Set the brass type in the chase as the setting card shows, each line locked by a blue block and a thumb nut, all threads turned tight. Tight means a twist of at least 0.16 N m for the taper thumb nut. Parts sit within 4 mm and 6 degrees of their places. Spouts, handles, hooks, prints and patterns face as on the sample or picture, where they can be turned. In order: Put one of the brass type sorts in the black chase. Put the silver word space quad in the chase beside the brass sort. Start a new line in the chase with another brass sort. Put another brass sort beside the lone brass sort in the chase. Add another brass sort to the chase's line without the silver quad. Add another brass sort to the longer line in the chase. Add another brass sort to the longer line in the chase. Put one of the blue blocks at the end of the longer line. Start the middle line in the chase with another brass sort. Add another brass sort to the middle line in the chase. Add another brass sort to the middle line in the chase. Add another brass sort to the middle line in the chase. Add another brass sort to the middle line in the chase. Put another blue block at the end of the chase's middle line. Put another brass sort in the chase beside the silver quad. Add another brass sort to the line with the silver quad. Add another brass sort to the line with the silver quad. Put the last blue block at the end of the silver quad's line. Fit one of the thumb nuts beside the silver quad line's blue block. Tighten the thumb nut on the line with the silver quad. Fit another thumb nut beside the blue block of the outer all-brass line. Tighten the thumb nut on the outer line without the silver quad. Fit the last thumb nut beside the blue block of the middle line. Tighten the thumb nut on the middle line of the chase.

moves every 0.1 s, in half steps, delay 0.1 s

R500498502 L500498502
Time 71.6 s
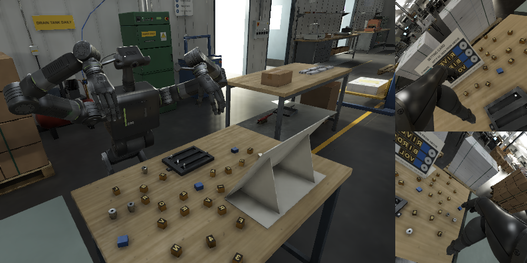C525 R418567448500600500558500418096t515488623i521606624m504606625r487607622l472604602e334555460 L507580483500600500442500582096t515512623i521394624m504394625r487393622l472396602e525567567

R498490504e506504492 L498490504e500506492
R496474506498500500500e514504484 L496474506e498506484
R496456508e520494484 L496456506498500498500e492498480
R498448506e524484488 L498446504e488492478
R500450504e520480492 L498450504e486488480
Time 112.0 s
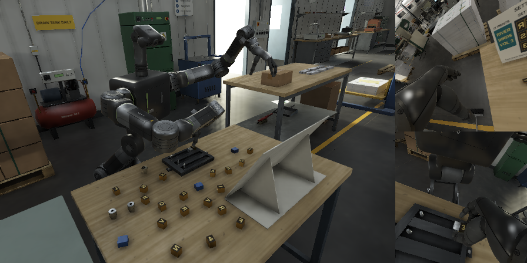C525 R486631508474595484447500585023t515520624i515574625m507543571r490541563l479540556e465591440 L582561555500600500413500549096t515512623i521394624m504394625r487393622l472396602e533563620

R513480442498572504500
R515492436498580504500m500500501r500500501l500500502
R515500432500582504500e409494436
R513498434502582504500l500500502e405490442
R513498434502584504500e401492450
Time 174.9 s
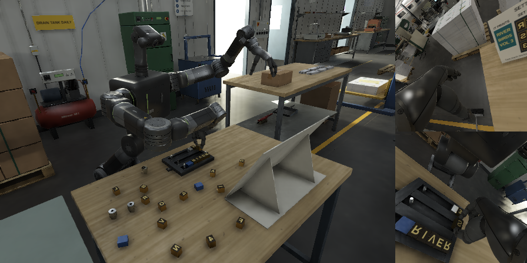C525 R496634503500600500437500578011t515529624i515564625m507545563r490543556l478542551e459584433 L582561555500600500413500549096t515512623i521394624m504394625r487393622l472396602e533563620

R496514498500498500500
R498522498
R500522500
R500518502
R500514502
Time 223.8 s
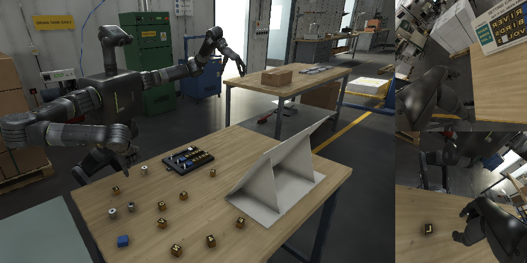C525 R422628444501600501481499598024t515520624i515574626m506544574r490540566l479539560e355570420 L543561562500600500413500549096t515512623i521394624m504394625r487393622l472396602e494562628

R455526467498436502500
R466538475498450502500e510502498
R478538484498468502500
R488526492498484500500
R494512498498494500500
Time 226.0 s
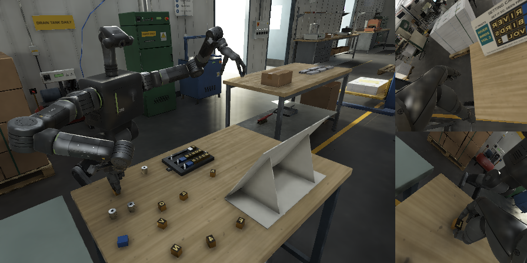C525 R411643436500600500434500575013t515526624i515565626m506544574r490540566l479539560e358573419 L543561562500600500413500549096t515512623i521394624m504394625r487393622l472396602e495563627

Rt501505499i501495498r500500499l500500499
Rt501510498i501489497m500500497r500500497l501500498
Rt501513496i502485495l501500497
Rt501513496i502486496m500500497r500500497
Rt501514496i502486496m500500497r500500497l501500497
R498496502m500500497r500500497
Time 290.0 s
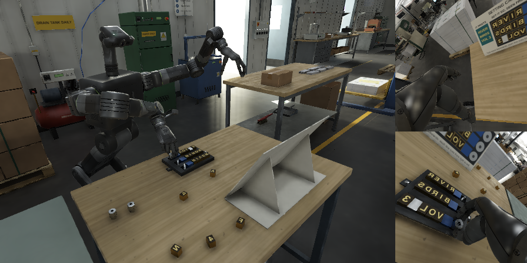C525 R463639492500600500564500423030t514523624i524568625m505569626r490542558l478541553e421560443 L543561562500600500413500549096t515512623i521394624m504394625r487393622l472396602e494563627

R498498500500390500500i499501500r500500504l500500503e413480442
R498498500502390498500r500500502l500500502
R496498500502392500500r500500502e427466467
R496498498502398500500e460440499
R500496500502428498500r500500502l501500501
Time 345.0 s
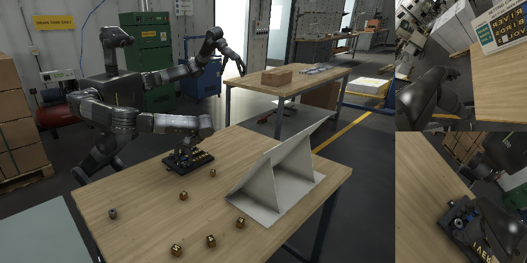C525 R479639472500600501413500549031t515524624i524570625m506570625r490540566l479539560e428576449 L543561562500600500413500549096t515512623i521394624m504394625r487393622l472396602e495563627

R498498496496456500500
hold
hold
hold
R496498500t500503500i500499500m500497500
R496500500t500505500i500496500m500495500
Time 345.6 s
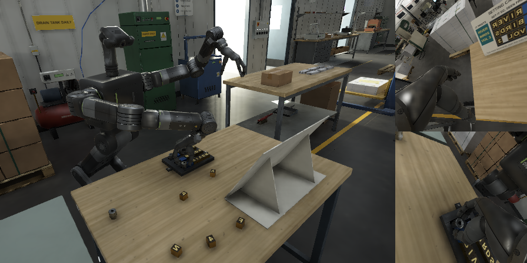C525 R479639472500600500403500524031t515524624i524570625m506570625r490540566l479539560e432575454 L543561562500600500413500549096t515512623i521394624m504394625r487393622l472396602e495563627

R496498500t500505500m500495500
Rt500504500i500496500m500495500
Rt500499500i500496500m500495500
Rt500499500m500498500
Ri500496501m500500499
R498498498500504500500t500502499i500501500m500498499
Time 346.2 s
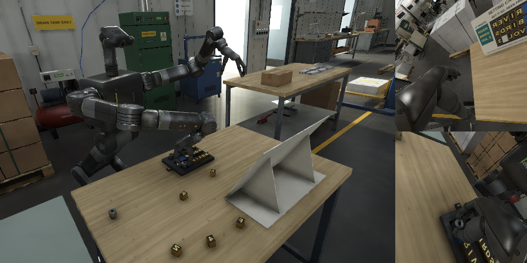C525 R479639472500600499403500524021t515527625i524564625m506563626r490540566l479539560e432575454 L543561562500600500413500549096t515512623i521394624m504394625r487393622l472396602e494563627

R498498498500530500500t500510498i499497499m500494498r500500499l500501499
R498498500500560498500t501517495i499493497m499491497r500500497l500500497e482504476
R498498498500586498500t502520494i499490497m499489496l501500497
R498498498500602498500t503520494r500500497l501500497e451504441
R496498500502610500500t503521493i498490496m500488495r500500497l501501497
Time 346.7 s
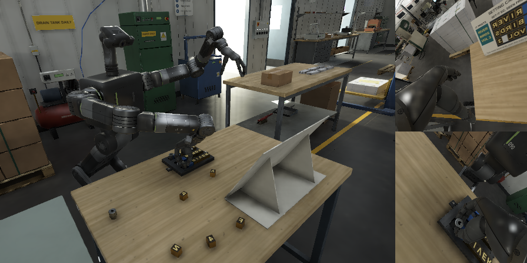C525 R479639472500600499420501560017t515530624i524563625m506562625r490540563l479539557e427576448 L543561562500600500413500549096t515512623i521394624m504394625r487393622l472396602e494563627

R496498500502610500500t503523492i497489496m500487495r500500497e421498429
R498498500500612498500t504526490i497488496m499486494r500500497l500500498
R498498498500612498500r500500497l500500498e411484438
R498498498500610498500i498487496l500500498
R498498500500606500500r499501498l500501498e431460465
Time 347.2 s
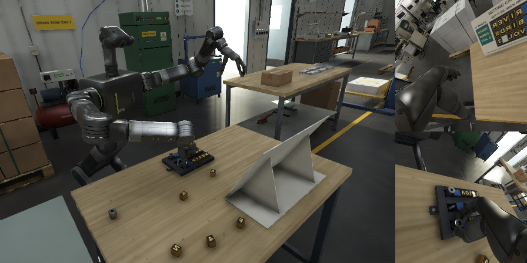C525 R479639472500600499510501600016t516531624i523563625m505562625r491540559l479540554e407575431 L543561562500600500413500549096t515512623i521394624m504394625r487393622l472396602e495563627

R498498500500590500500
R498498500500574498500
R498498500500566498500t501523491i498488495m501488494r500501499l500501499e492432506
R500498500500560500500t500518494i499491497m501491496
R498498500500552500500r500501499
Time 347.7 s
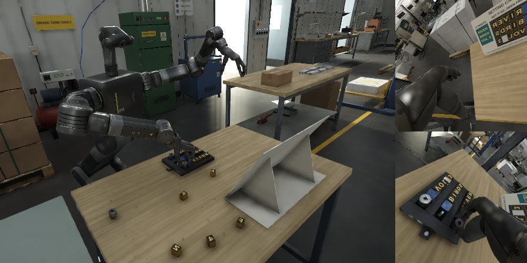C525 R479639472499600499578501563016t516531624i523562625m505561625r490541557l479541552e396562426 L543561562500600500413500549096t515512623i521394624m504394625r487393622l472396602e495563627

R498498500500546500500r500502499e512448520
R498498500502544500500e506484508
R498498500502544500500e496520492
R498498500500552500500e494546482
R498500500498574500500t504520493m499488495e500572482
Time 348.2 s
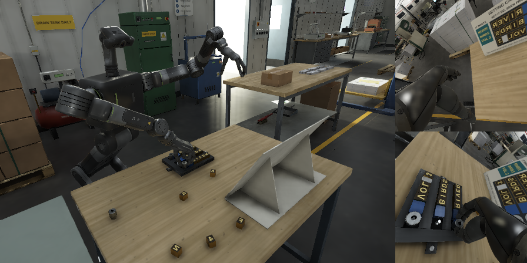C525 R479639472499600500597501524017t514530624i524562625m506562625r490543556l478542551e397552429 L543561562500600500413500549096t515512623i521394624m504394625r487393622l472396602e495563627

R498498498500594500500t504523492i498490497m499487494e520570494
R498498498500606498500t504525490i498489496m499486493
R500498500500608500500t503526490i498488496e573518537
R500496500498596500500
R498496500498580500500
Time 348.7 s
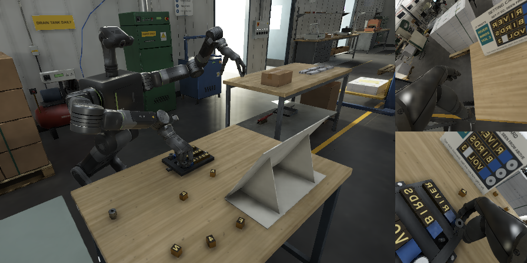C525 R479639472500600501578501437016t515530624i524562625m506561625r490543556l478542551e410566433 L543561562500600500413500549096t515512623i521394624m504394625r487393622l472396602e495563627

R498498498500558500500e543504531
R498498498500540500500
R498496498500532500500
R498496498500530502500e524490522
R498498498500530502500
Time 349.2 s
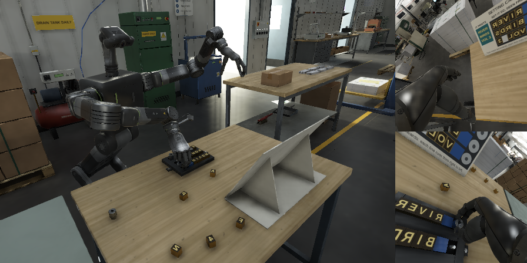C525 R479639472500600500545500410016t514530624i524561625m506561625r490543556l478542551e417567438 L543561562500600500413500549096t515512623i521394624m504394625r487393622l472396602e495563627

R498496500500530500500
R498496498500530500500t506527490m500486494
R498498498500528500500
R498496498500528500500
R498498500500530500500
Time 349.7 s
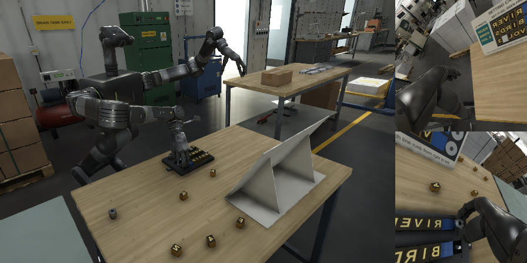C525 R479639472500600501516501401016t512530624i524561625m507562625r490543556l478542551e422568443 L543561562500600500413500549096t515512623i521394624m504394625r487393622l472396602e494563627

R498498500500530500500
R496496498500530500500t509527490m498484493e516500516
R496498500500530500500e516488518
R496498500500530500500t511527489e516482520
R498496498500530500500
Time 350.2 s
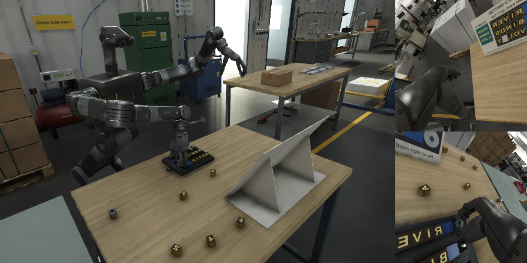C525 R479639472500600500492500400015t511531624i525560625m505562625r490543556l478542551e426568446 L543561562500600500413500549096t515512623i521394624m504394625r487393622l472396602e495563627

R498496498500528500500e514496516
R496496498500518500500
Rt513527490i496489496
hold
Rt514527489
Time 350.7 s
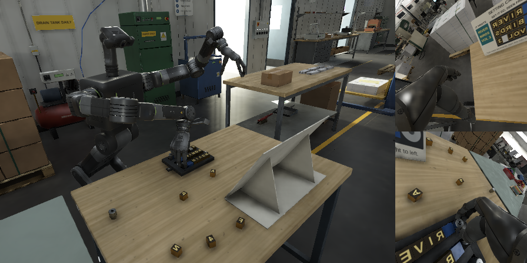C525 R479639472500600500474500403015t510531623i525561625m505561625r490543556l478542551e428567449 L543561562500600500413500549096t515512623i521394624m504394625r487393622l472396602e495563627

R500498498500504498500t514529488i497486495
R502498498500508498500
R502498498500512500500t513530487
R498498498500498500500
Ri498485494
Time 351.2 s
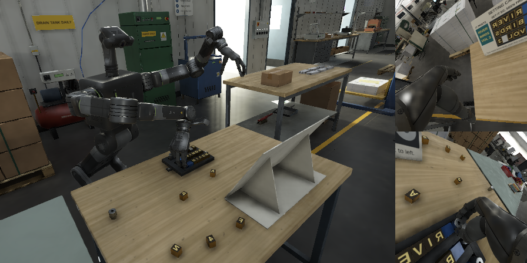C525 R478639472500600500469500405015t512531624i523562625m505559625r490543556l478542551e428567450 L543561562500600500413500549096t515512623i521394624m504394625r487393622l472396602e495563627

hold
R500498498
hold
hold
R500498498500506498500
R500498498500510498500
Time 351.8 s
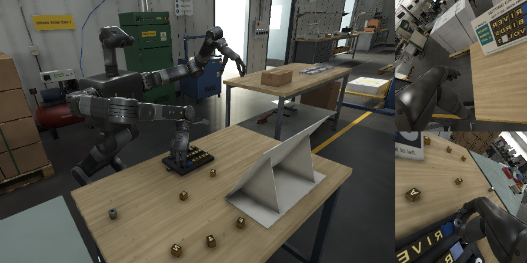C525 R478639472500600500473500404014t513531624i524562625m505558624r490543556l478542551e428567449 L543561562500600500413500549096t515512623i521394624m504394625r487393622l472396602e495563627

R502498498500512500500
R502498498500514500500
hold
Rt514530487i496484494
hold
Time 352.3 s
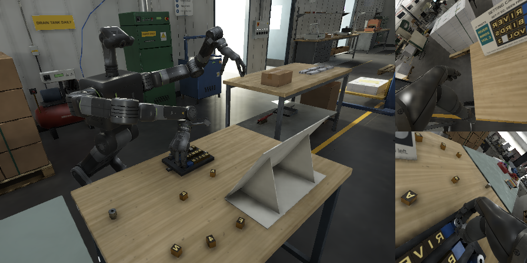C525 R478639472500600500464500407014t512531624i525562625m505559624r490543556l478542551e429568450 L543561562500600500413500549096t515512623i521394624m504394625r487393622l472396602e495563627

hold
Rt509517495i498491497m501493497
R500496498t501502500i501499500m500499500
Rt500499500i501500500m500501500
Rt500499500i500501500m499502500
Rt501499500i500502500m500502500
R500496500t502499500i500503500m500503500 L496496500
R498486500t503493500i500508500m500510500r500499502l500499502
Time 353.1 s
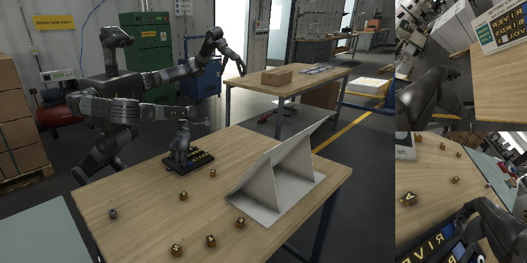C525 R478639472500600500464500407020t511528624i524564625m505561625r490543556l478542551e429568450 L543561562500600500413500549096t515512623i521394624m504394625r487393622l472396602e495563627

R496472498t504490500i500509500m501513500r500498506l500498505
R490456492500492500500t502493500i500506500m501509500r500499504l500499504e488458494
R482446484500480500500r500497504e474446482
R471450467502464500500t500501500r500498504l501499503e453454459
R457462451502450500500t500501500e427464437
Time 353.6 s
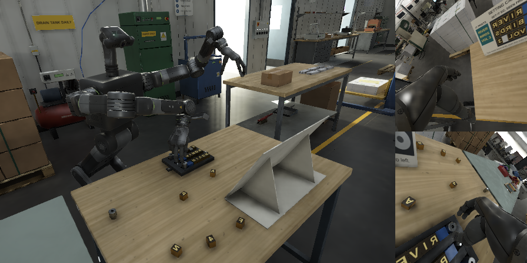C525 R477631470500600500470500405039t515519624i524573625m506573625r490541561l478540555e426560448 L543561562500600500413500549096t515512623i521394624m504394625r487393622l472396602e495563627

R445476435500436500500l501499503e405468424
R437490429500426500500r500500502
R435498427500420500500r500501501
R435498427500418500500r500501501l500500501
R433498427500420500500e323522443
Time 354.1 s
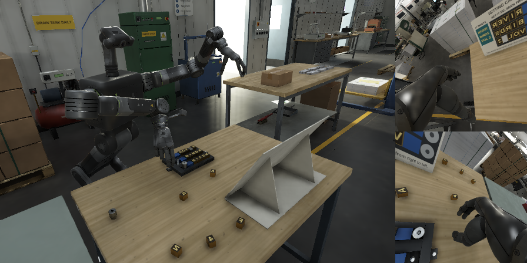C525 R463626454500600501530500405038t515520624i524573625m506573625r490539565l479539559e397554428 L543561562500600500413500549096t515512623i521394624m504394625r487393622l472396602e495563627

R433498427500420500500e315534463
R437498431500424500500e326542485
R441500435500430500500
R447500441500436500500
R453498445500438500500
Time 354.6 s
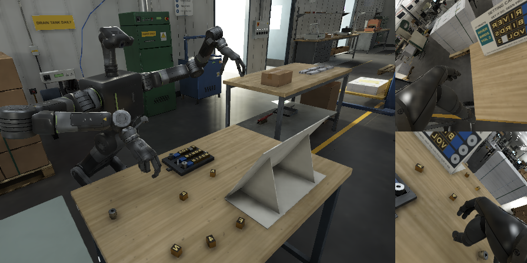C525 R446626435499600501585501448038t515520624i524573625m506573625r490540566l479539560e352564421 L543561562500600500413500549096t515512623i521394624m504394625r487393622l472396602e495563627

R453498445500440500500
R453498445500440500500
R455498449498442500500
R455498447498440500500
R451502445500436500500
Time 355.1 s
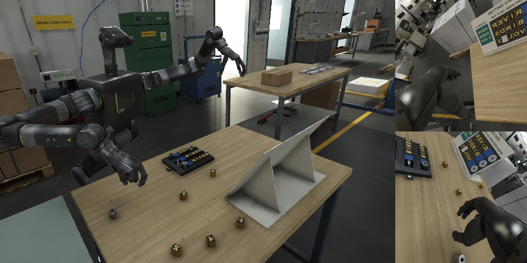C525 R434626420499600501600501500038t515520624i524573625m506573625r490540566l479539560e333573425 L543561562500600500413500549096t515512623i521394624m504394625r487393622l472396602e495563627

R447506443500432500500
R453520447500438500500
R459536453500446500500
R471542469500460500500
R484536484498476500500
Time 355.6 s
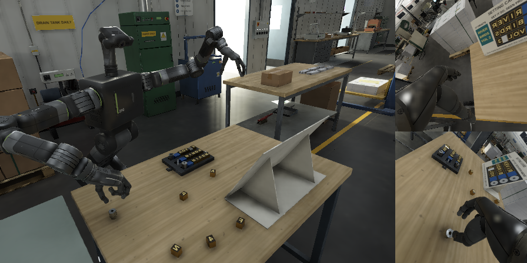C525 R421631405499600501585500553038t515520624i524573625m506573625r490540566l479539560e335573424 L543561562500600500413500549096t515512623i521394624m504394625r487393622l472396602e495563627

R492520494498488500500
R496506500
hold
hold
hold
hold
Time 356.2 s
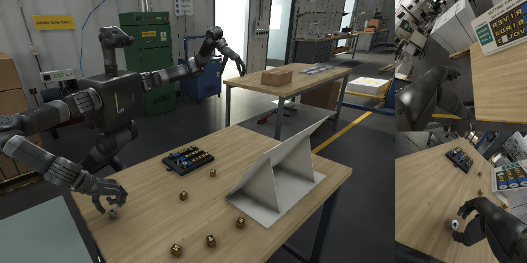C525 R419636403499600500578501562038t515520624i524573625m506573625r490540566l479539560e338573423 L543561562500600500413500549096t515512623i521394624m504394625r487393622l472396602e495563627

hold
R502496504
hold
hold
hold
R496512502500500498500t500504500i500496500m501497500
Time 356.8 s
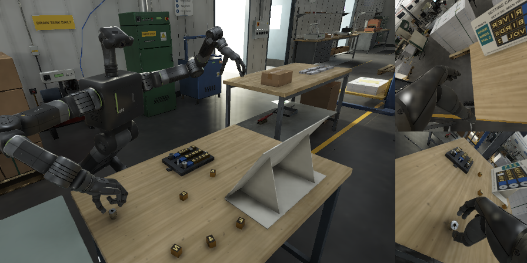C525 R419636403499600500578501562038t515520624i524573625m506573625r490540566l479539560e338573423 L543561562500600500413500549096t515512623i521394624m504394625r487393622l472396602e495563627

R494524502t500505500i500495500m501496500
R494528502i500495500m500496500
R498522502t500504500i500495500m500496500
R500512502t500504500i500495500m500496500
R500502502i500495500m500496500
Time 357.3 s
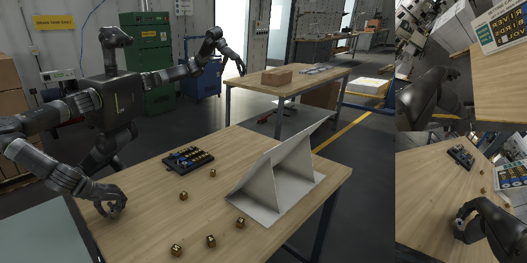C525 R418642403500600500578500562027t515526624i524567625m506568625r490540566l479539560e338574423 L543561562500600500413500549096t515512623i521394624m504394625r487393622l472396602e495563627

Rt500504500i499495500m500496500
Rt500504500i499494500m500496500
Rt500499500i500499500m500496500
Rm500495500
Rt501506499i500496499m500499500
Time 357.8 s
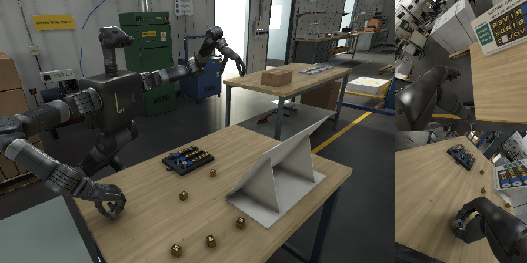C525 R419642403500600500578500562020t515527625i524562626m506563625r490540566l479539560e338574423 L543561562500600500413500549096t515512623i521394624m504394625r487393622l472396602e495563627

Rt501512497i499493498m500498498r500500498l500501498
R498496502t501510498i499495499m500500499r500500497l501500497
R500484502t501509498m500498499l501500497
R502468504500498500500t501510498i499494498m500497499r500500497l501501497
R508450514500490500500t501510498i499493498m499496499r500500497l501500498
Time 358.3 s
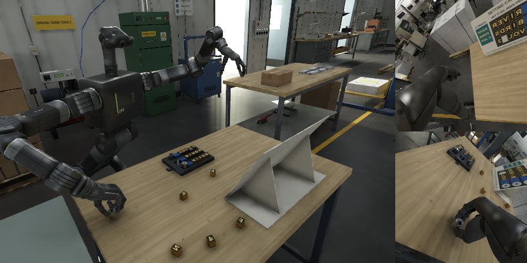C525 R418640403500600500578500562018t514529624i524562626m507563625r490540563l479539557e338574423 L543561562500600500413500549096t515512623i521394624m504394625r487393622l472396602e495563627

R517436528500478498500m499495498r500500497l500500498
R533434553500460500500t502512497i498492498r500500497l500500498
R549444575500444500500t502514496i498492497m500495498l500500498
R562464593500430500500t503515496i498491497r500501498l500501498e584468482
R568484605500422500500m500495498e606466486
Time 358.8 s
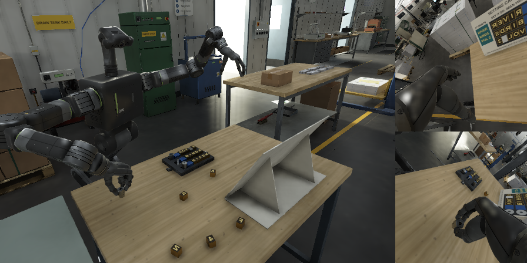C525 R427626416500600500552500585017t514529624i524561626m506562625r491540559l479540553e344570421 L543561562500600500413500549096t515512623i521394624m504394625r487393622l472396602e495563627

R570492609500418500500r499501498l500501499e622474492
R568498609500416500500t502514496r499501499l500501499e630478502
R568498609500416500500e638480514
R568496609500418500500e640490527
R568496609502418500500r500501499l500501499e641496541
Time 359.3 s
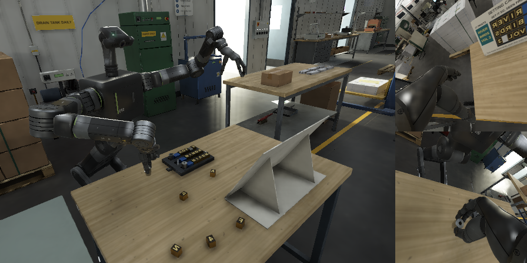C525 R448625448500600500470500595017t514529624i524561626m506562625r490541557l478541551e385563422 L543561562500600500413500549096t515512623i521394624m504394625r487393622l472396602e495563627

R568498609502418500500e647494559
R568498607500418498500e641498573
R566498605500420498500e628500584
R556508591500432498500e609506584
R545516571500446498500e585512576
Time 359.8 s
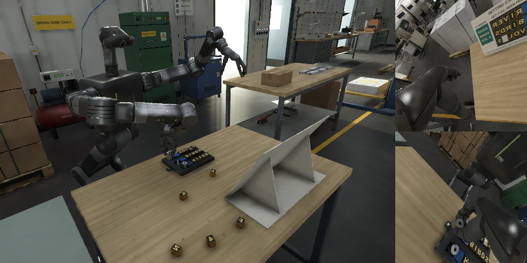C525 R465625473500600501417499555017t514529624i524561626m506562625r490542556l478542551e414562437 L543561562500600500413500549096t515512623i521394624m504394625r487393622l472396602e495563627

R527522544500464500500
R512524522500480500500
R502516508
hold
hold
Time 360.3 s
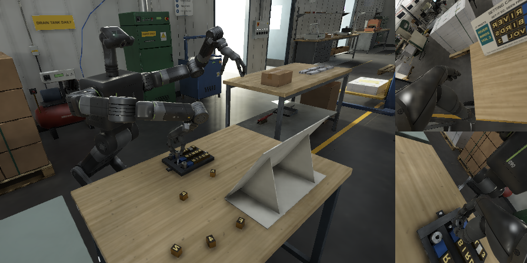C525 R471631482500600500406499534017t514529624i524561626m506562625r490542556l478542551e427566449 L543561562500600500413500549096t515512623i521394624m504394625r487393622l472396602e495563627

hold
hold
hold
R498498496
R496498496
hold
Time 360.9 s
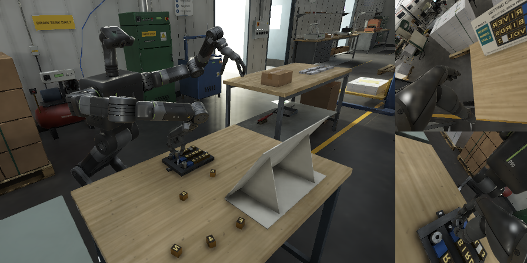C525 R471631482500600500406500534017t514529624i524561626m506562625r490542556l478542551e427566449 L543561562500600500413500549096t515512623i521394624m504394625r487393622l472396602e495563627

hold
hold
R498500498
R496504498
R496506500
R496506500
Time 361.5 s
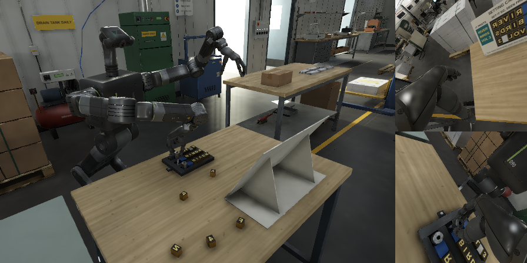C525 R470632482500600500406500534017t514529624i524561626m506562625r490542556l478542551e427566448 L543561562500600500413500549096t515512623i521394624m504394625r487393622l472396602e495563627

R496504500
R496504500
R498502500
R498502498
R498502498
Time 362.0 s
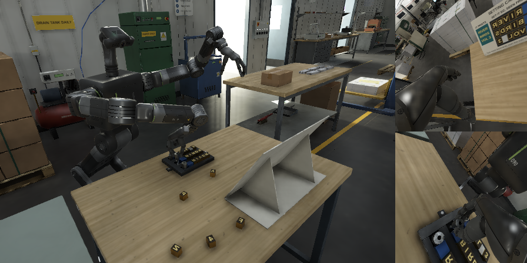C525 R470634482500600500406500534017t514529624i524561626m506562625r490542556l478542551e427567449 L543561562500600500413500549096t515512623i521394624m504394625r487393622l472396602e495563627

R496502500
R496502500
R498504500
R498508500
R498510500
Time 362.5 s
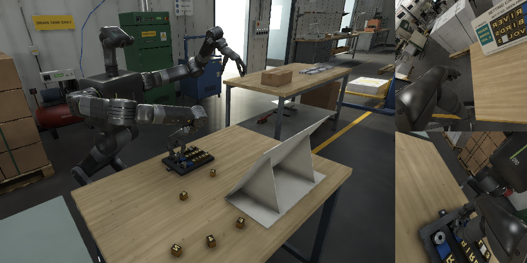C525 R470635482500600500406500534017t514529624i524561626m506562625r490542556l478542551e427568448 L543561562500600500413500549096t515512623i521394624m504394625r487393622l472396602e495563627

R498508498
R498508498
R496508500
R496508500
R498504500
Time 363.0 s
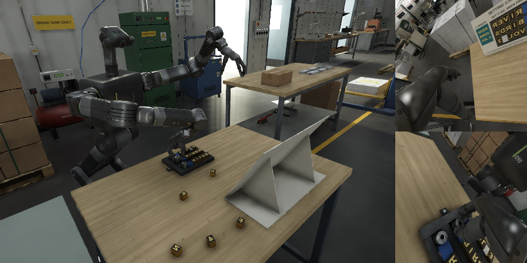C525 R470638482500600500406500534017t514529624i524561626m506562625r490542556l478542551e428570449 L543561562500600500413500549096t515512623i521394624m504394625r487393622l472396602e495563627

R498502500
hold
R496500498
Re504492504
hold
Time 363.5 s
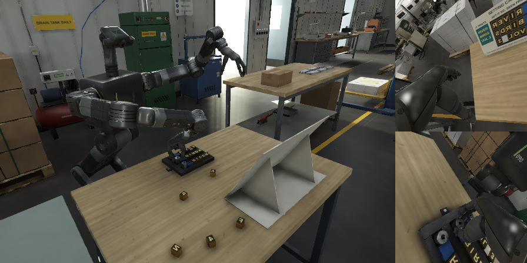C525 R470639482500600501406500534017t514529624i524561626m506562625r490542556l478542551e428571449 L543561562500600500413500549096t515512623i521394624m504394625r487393622l472396602e495563627

hold
hold
R498498500500528498500t503520493i498488495m500493497r500501500
R498496500498560498500t503522492i498487495m500492496
R498496498500584500500e463504457
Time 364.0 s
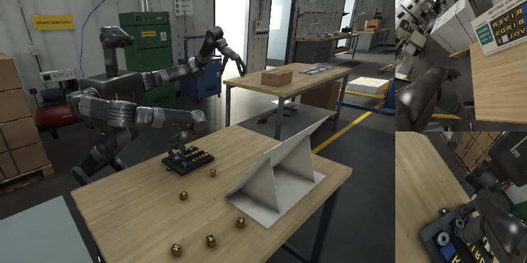C525 R470639482500600500412500547016t514530624i524561625m506562625r490543556l478542551e427570448 L543561562500600500413500549096t515512623i521394624m504394625r487393622l472396602e495563627

R498498500500600500500m500491497
R498496500500606498500t505521493i497487495e433492441
R498496500500606498500m500490496
R500496498500606498500e423480449
R500496498500608498500e427466459
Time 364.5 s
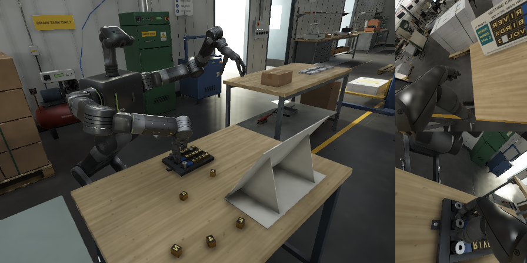C525 R470639482500600499484501599016t513530624i524561625m507562625r490543556l478542551e412569434 L543561562500600500413500549096t515512623i521394624m504394625r487393622l472396602e495563627

R498496498500606498500
R498496498500600498500e452436487
R498496498502572498500
R498496498502540498500
R498496498500524498500
